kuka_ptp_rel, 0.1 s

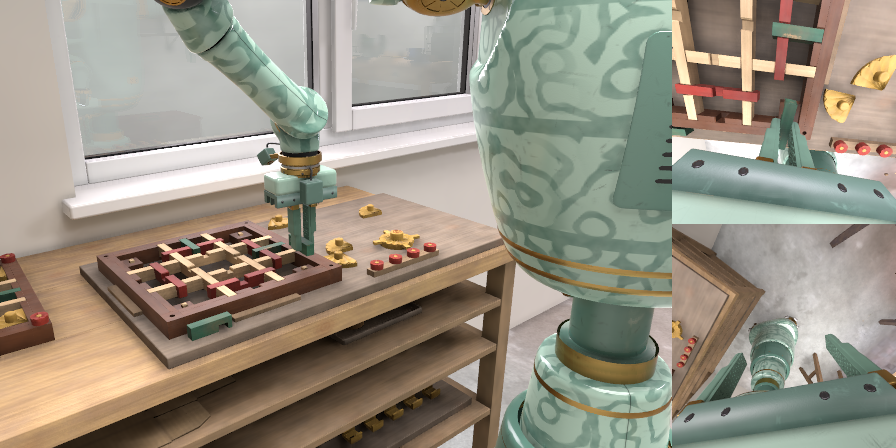R joints 98 47 -93 130 -122 107 -131, 346 -167 304, 0 0 -100, 0 -100 0, 110. L joints 58 95 -105 127 71 -57 -87, 207 428 91, 0 0 -100, 55 -83 0, 13. Torso joints 406. Base. Camera -698 349 438, 94 2 -33, 2 -100 -1

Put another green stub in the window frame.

R: PTP_REL {A1 -0.17, A2 -0.02, A3 -0.10, A4 -0.05, A5 -0.13, A6 -0.13, A7 0.04}
L: PTP_REL {A1 2.77, A2 2.89, A3 -4.48, A4 -2.04, A5 0.83, A6 3.49, A7 -4.85}
L: GRIP(0.0)
SET_torso({t1 1.2})
